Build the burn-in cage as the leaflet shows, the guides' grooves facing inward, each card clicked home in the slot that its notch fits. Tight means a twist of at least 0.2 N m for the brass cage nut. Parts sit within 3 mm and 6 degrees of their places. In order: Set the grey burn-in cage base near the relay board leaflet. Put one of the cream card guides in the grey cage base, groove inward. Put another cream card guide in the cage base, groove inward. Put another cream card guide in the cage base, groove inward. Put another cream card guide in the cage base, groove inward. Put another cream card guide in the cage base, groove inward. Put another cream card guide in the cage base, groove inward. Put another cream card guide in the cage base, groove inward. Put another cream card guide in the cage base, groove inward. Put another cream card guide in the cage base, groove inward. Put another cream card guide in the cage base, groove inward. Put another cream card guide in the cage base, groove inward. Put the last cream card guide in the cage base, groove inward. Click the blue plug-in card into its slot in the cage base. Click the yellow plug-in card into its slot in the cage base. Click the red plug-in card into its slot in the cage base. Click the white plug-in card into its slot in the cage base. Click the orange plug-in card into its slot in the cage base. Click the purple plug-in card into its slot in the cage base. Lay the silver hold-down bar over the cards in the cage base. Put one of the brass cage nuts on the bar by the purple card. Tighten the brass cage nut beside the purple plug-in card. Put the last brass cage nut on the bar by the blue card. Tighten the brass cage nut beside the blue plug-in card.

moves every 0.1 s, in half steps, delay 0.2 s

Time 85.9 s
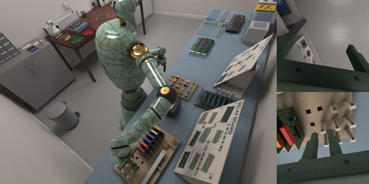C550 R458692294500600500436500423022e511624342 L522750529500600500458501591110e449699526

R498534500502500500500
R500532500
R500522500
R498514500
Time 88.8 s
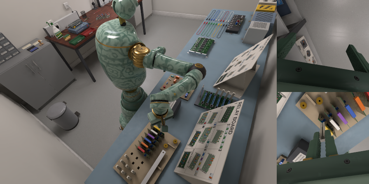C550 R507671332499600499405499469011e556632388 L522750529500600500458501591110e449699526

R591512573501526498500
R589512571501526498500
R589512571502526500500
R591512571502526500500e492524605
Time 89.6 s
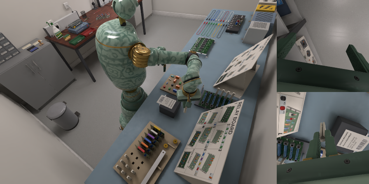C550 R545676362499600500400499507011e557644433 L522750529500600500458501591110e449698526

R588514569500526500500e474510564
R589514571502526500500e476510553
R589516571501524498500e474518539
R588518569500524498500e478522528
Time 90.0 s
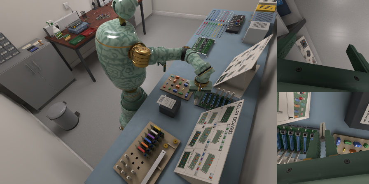C550 R564680377499600500403499525011e551647447 L522750529500600500458501591110e449699526

R590520567500526498500e481522517
R588522567501526498500e486520510
R583524564501524498500e490520500
R571528555502520500500e492524492
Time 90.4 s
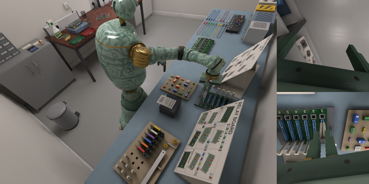C550 R586684394499600500410500544011e547651451 L522750529500600500458501591110e449698526

R553528541502514500500e496518491
R532528523500508498500e497514495
R515520511500504498500e497512497
hold
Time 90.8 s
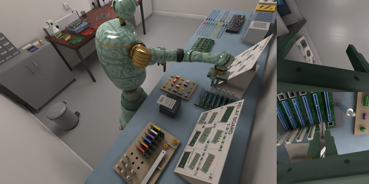C550 R597690403499600500416499554011e546655450 L522750529500600500458501591110e449699526

hold
hold
hold
hold
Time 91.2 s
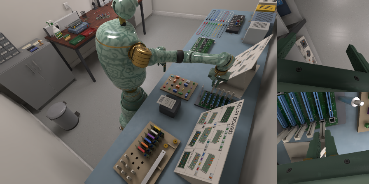C550 R598692404499600500416500555011e546656450 L522750529500600500458501591110e449699526

R500498498
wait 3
R498502500
R498506500
R500508500500502500500
R500508498
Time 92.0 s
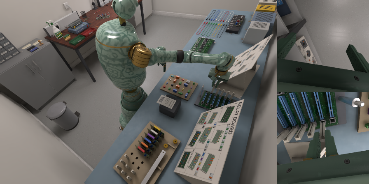C550 R598692404500600500416500555011e545656450 L522750529500600500458501591110e449699526

R500510498
R500510500
R498508500
R498508500
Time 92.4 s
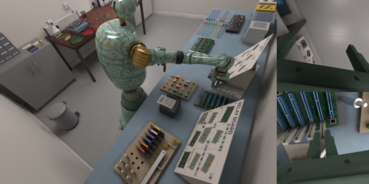C550 R598695404499600500417500555011e545658449 L522750529500600500458501591110e449699526

R498510500
R500510500
R500510500
R500510500
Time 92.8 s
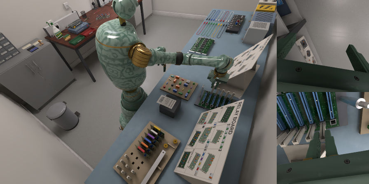C550 R598697404500600500417500555011e544660448 L522750529500600500458501591110e449699526

R498506500
R498502499
hold
hold
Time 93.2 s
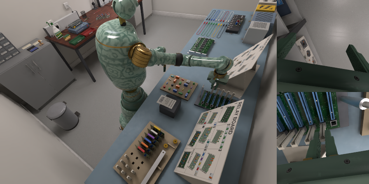C550 R598698404500600500417500555011e544661448 L522750529500600500458501591110e449699526

R500500500500500502511
hold
R500496500
R498476499
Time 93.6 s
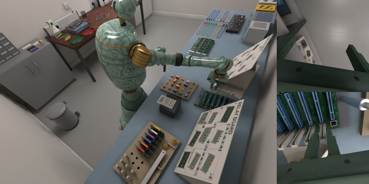C550 R598698404499600500417499555022e544661448 L522750529500600500458501591110e449699526

R495454497500498498500
R478440487500492498500
R458438471500484500500
R436454454500478500500
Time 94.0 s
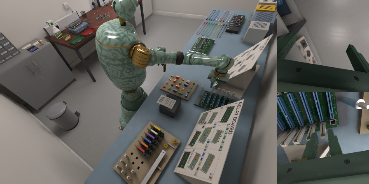C550 R597690402500600500415500553022e546655451 L522750529500600500458501591110e449699526

R419472443499476502500
R409484437499476502500
R407490436499474502500
R406494434498474500500
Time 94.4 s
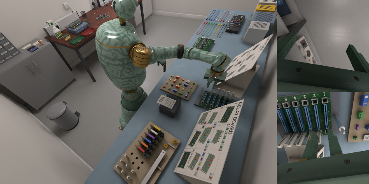C550 R581683392500600500408500538022e548646454 L522750529500600500458501591110e449699526

R408496433500474500500
R409498435500474502500
R407500436499474502500
R407500436498476500500
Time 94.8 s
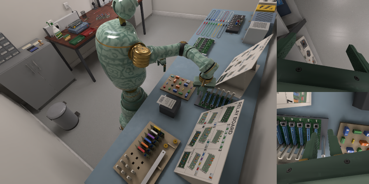C550 R562682378500600501402500520022e553640449 L522750529500600499458501591110e449699526

R409500435498476500500
R408500433499474502500
R408502433499474502500
R409502435498474500500
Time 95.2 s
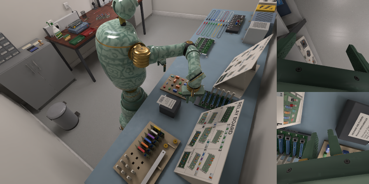C550 R545682367500600500400500504022e559634435 L522750529500600499458501591110e449699526

R407500436498476500500
R406500434500476500500
R408500433500474500500
R408500433499474502500
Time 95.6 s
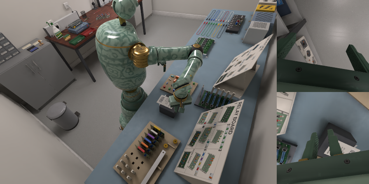C550 R526683353500600500401500485022e562628412 L522750529500600499458501591110e449699526

R409500435499474502500
R407502436498476500500e464490385
R406502434498476500500e455494387
R408502433498474500500e448494395
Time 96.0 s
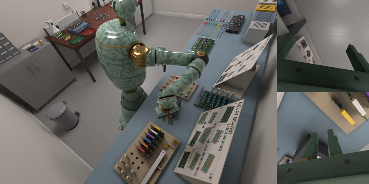C550 R506683340500600501406500467022e557623387 L522750529500600499458501591110e449698526

R408502433498474500500
R408502433498476500500
R406504434498474500500
R407506436498474500500
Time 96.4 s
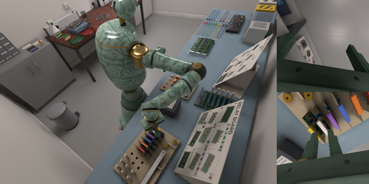C550 R485684325500600501415501448022e544622365 L522750529500600499458501591110e449699526

R409508435498476500500
R408510433499476502500
R409514435497476503500
R419518443496478501500
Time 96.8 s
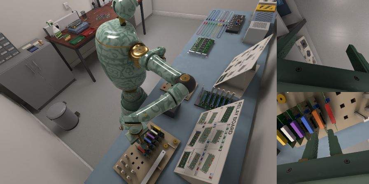C550 R465686311500600502426501433022e526622350 L522750529500600499458501591110e449699526

R434520454498480500500
R455520467498488500500
R475520479498494500500
R489512488
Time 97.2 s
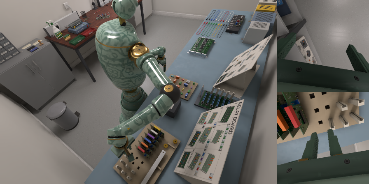C550 R451691302500600502435501424022e510623342 L522750529500600500458501591110e449699526

hold
hold
R500498500
hold
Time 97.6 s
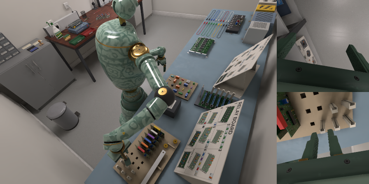C550 R450692301500600501436501423022e508624341 L522750529500600500458501591110e449699526

hold
hold
R500500502
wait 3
R498512500
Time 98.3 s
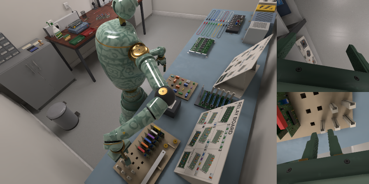C550 R450692301500600501436500423022e509624342 L522750529500600500458501591110e449699526

R498528500
R498534500
R498532500
R500524500
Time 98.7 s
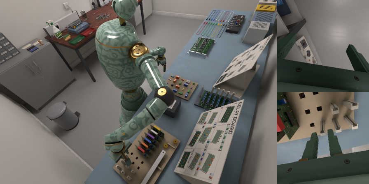C550 R450698301500600501436500423022e508624341 L522750529500600500458501591110e449699526

R500514500
R498506500
hold
hold
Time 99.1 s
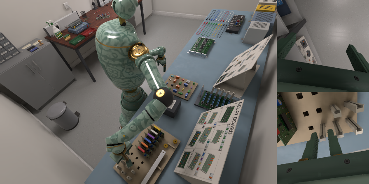C550 R450701301500600501436500423022e507625341 L522750529500600500458501591110e449699526

R500498500500498500485
hold
hold
R500500500
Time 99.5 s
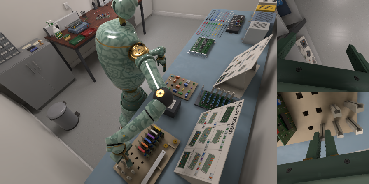C550 R450701301500600501437500423011e507625341 L522750529500600500458501591110e449699526

R500496500500500500495
R500480500
R500456502500502500500
R510428508500508500500
R523408517500514500500
R540408531500520500500
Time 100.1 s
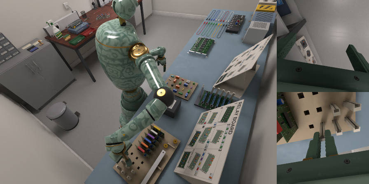C550 R451692301500600500435500424011e510624342 L522750529500600500458501591110e449699526

R558418544500522500500
R570432553501522498500
R578442560501522498500
R581452563501524498500e577504554
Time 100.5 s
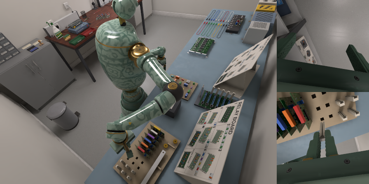C550 R462675310499600500424499435011e524622349 L522750529500600500458501591110e449699526

R583458564502524500500
R585462564502522500500
R586466566501522498500
R586470568501522498500
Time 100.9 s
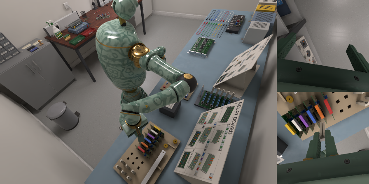C550 R477666321499600499415499447011e541622362 L522750529500600500458501591110e449699526

R588474567502524500500e561504590
R588476567504524499500e553508592
R588476567501522498500e546506598
R588478567501522498500e542504605
